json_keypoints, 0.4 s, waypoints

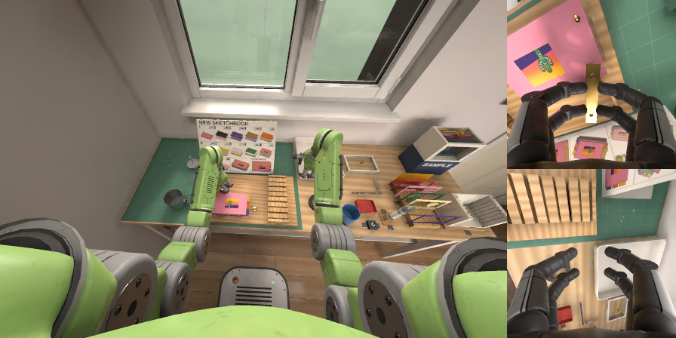R 573 -215 188, 25 4 -97, 97 -1 25, 39, tips 19 -28 147, 18 28 147, -18 28 147, -18 -28 147. L 514 184 78, 0 0 -100, 43 90 0, 12, tips 18 15 130, 18 -13 131, -18 -14 131, -18 15 131. Base. Head 2 55. Camera 106 3 834, 58 2 -82, 4 -100 0
{"right": {"points": [543.0, -220.1, 304.3, 544.7, -214.6, 180.8, 602.3, -215.4, 195.9], "thumb": [18.6, -27.8, 146.7], "index": [18.4, 27.7, 147.0], "middle": [-18.4, 28.0, 146.6], "ring": [-18.4, -28.1, 146.8]}, "left": {"points": [513.7, 184.5, 198.3, 521.2, 198.9, 78.3, 507.1, 169.8, 78.3], "thumb": [18.4, 15.1, 130.5], "index": [18.4, -13.2, 130.8], "middle": [-18.4, -13.6, 130.5], "ring": [-18.4, 14.7, 131.0]}, "base": [0.0, 0.0, 0.000], "head": [0.042, 0.954]}

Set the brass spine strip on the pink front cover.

{"right": {"points": [543.4, -220.8, 303.8, 545.1, -215.3, 180.3, 602.7, -216.1, 195.4], "thumb": [18.6, -27.9, 146.7], "index": [18.4, 27.8, 147.0], "middle": [-18.4, 27.5, 146.8], "ring": [-18.4, -27.6, 147.0]}, "left": {"points": [480.2, 203.6, 196.5, 480.9, 213.5, 76.5, 479.2, 193.5, 76.6], "thumb": [18.4, 12.9, 129.0], "index": [18.4, -8.0, 128.1], "middle": [-18.4, -7.8, 127.7], "ring": [-18.4, 9.0, 128.5]}}
